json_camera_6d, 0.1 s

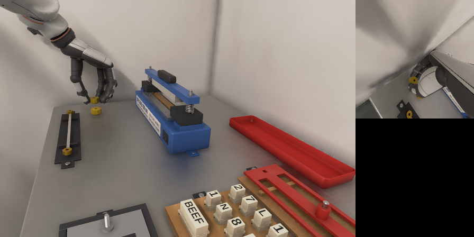R -281 -72 750, -5 93 37, 68 -24 70, 22, tips 21 44 176, 30 86 178, 6 87 177, -18 81 173, -39 84 155. Base. Camera 266, 5 -93 -38
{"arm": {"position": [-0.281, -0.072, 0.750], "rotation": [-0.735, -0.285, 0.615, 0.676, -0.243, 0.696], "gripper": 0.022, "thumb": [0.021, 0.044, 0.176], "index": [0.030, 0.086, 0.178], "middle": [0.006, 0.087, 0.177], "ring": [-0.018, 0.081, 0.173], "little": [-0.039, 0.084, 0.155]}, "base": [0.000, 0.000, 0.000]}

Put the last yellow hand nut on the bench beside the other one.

{"arm": {"position": [-0.281, -0.056, 0.756], "rotation": [-0.736, -0.286, 0.613, 0.675, -0.243, 0.696], "gripper": 0.007, "thumb": [0.022, 0.057, 0.172], "index": [0.029, 0.077, 0.175], "middle": [0.006, 0.083, 0.176], "ring": [-0.018, 0.081, 0.173], "little": [-0.039, 0.084, 0.155]}, "base": [0.000, 0.000, 0.000]}
